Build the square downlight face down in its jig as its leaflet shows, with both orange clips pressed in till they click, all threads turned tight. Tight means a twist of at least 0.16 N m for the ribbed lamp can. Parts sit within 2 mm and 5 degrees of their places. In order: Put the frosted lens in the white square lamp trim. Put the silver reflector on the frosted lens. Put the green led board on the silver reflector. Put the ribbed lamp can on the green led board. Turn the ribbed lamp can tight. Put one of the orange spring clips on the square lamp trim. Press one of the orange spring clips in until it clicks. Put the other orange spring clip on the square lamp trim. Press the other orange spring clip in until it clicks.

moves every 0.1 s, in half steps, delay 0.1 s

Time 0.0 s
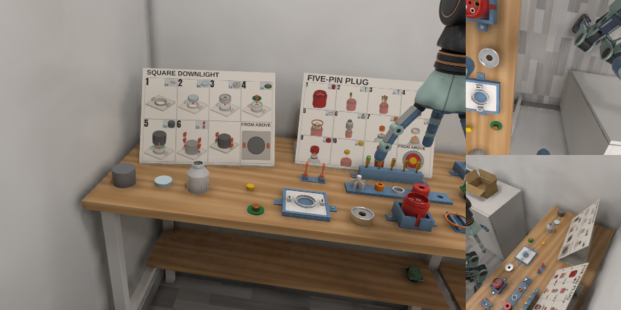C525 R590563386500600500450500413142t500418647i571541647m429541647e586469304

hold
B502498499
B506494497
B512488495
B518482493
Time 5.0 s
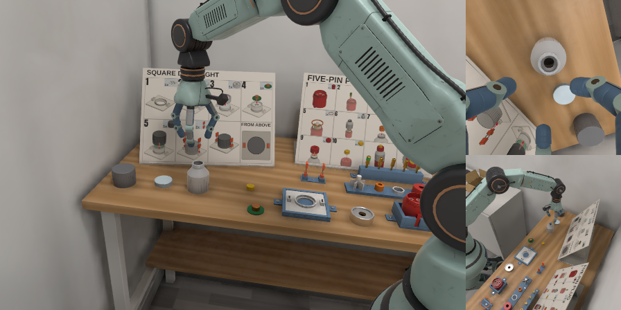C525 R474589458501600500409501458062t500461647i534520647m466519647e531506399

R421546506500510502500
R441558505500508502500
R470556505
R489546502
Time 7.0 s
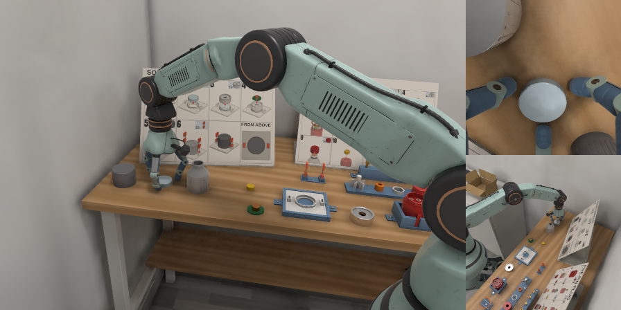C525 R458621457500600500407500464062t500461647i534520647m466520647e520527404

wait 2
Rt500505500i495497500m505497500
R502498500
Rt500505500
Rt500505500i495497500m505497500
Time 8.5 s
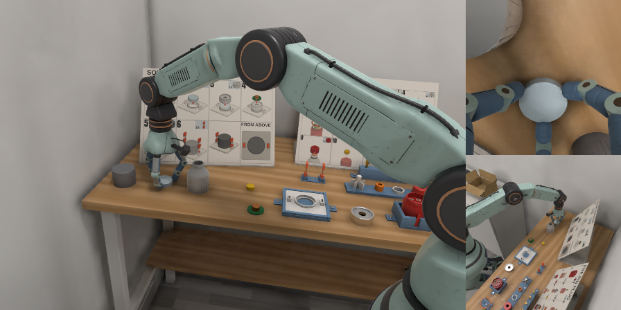C525 R459621457500600500407500464044t500470646i526515646m475515646e520527404

R500488500
R500472500
R500454500
R502432498
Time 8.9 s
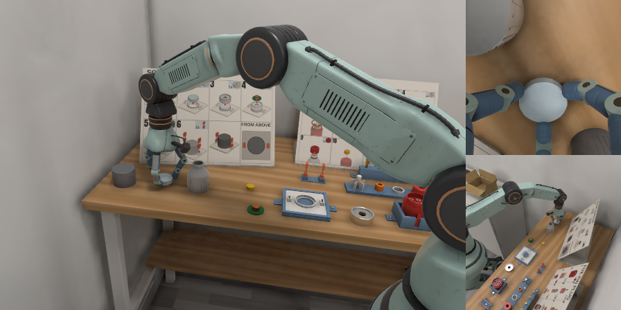C525 R459618457500600500407500464044t500470646i526515646m475515646e520525403

R504412499
R520410494
R545420490
R570442483
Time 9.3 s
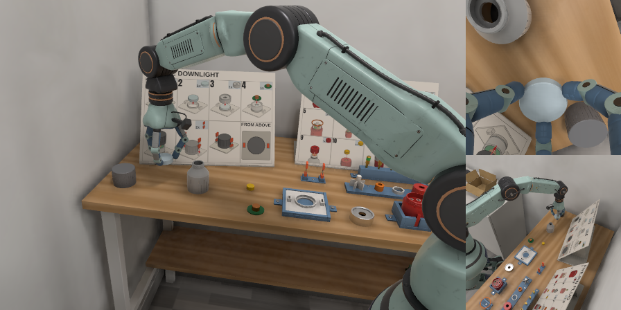C525 R462599456500600500407500465044t500470646i526515646m475515646e526511400

R587468479
R595488479
R600496478
R598500477
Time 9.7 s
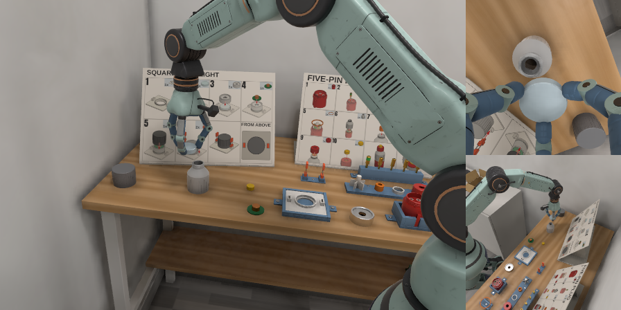C525 R481592452500600501407500464044t500470646i526515646m475515646e539494394

R598500477
R596498477
R600500476
R602500476
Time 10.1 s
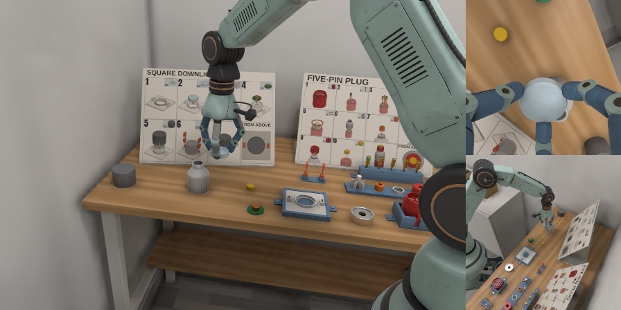C525 R502592447500600500407500464044t500470646i526515646m475515646e550483387

R598500477
R595500479
R597500479
R600500478
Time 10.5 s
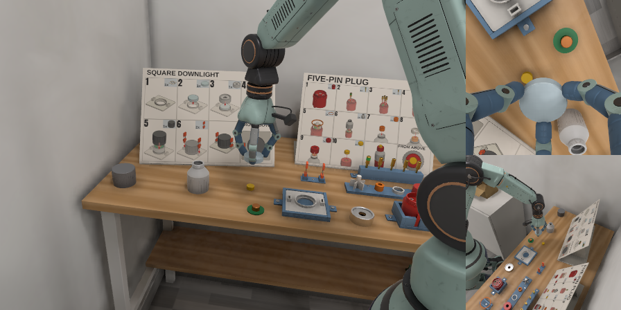C525 R524593442500600500407500464044t500470646i526515646m475515646e560476381

R598500477
R596510477
R589528479
R571546484
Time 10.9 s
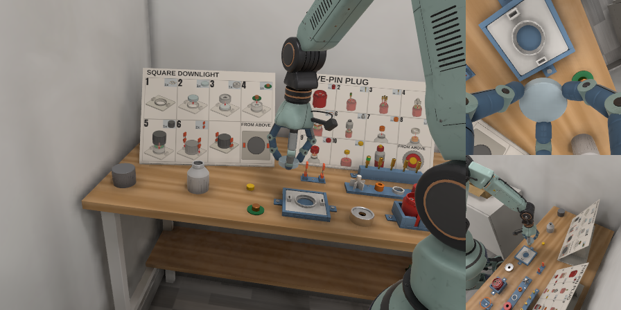C525 R543593438500600500407500464044t500470646i526515646m475515646e565473377

R543560489
R520564494
R506554499
R502538500500500500500
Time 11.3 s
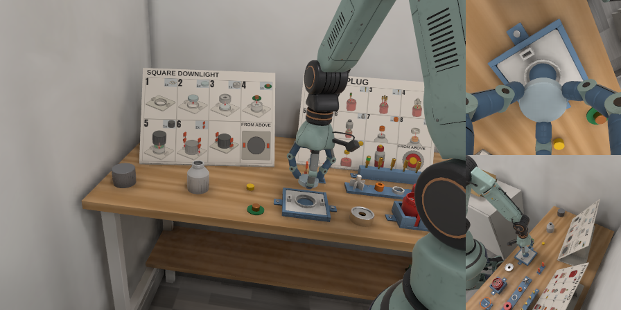C525 R554607436500600500407500464044t500470646i526515646m475515646e565476384

R500522500
R500510500
R500504500
hold
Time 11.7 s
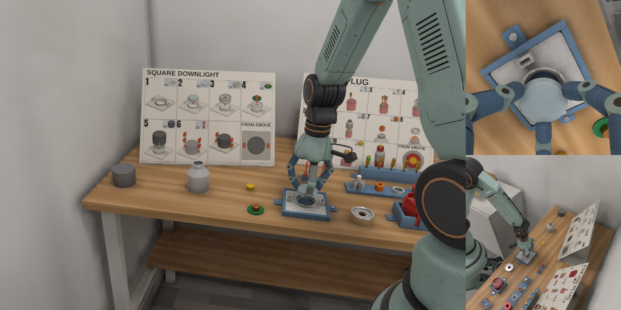C525 R554611436500600500407500464044t500470646i526515646m475515646e564478387

hold
hold
R500504500i483491493m515489493
R498508500
R498510500
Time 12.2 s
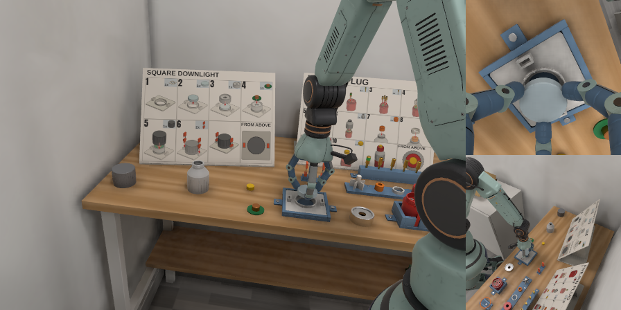C525 R554612436500600500407500464044t500470646i525515646m474514646e564478387

R500510500
R500510500
R500510500
R498510500
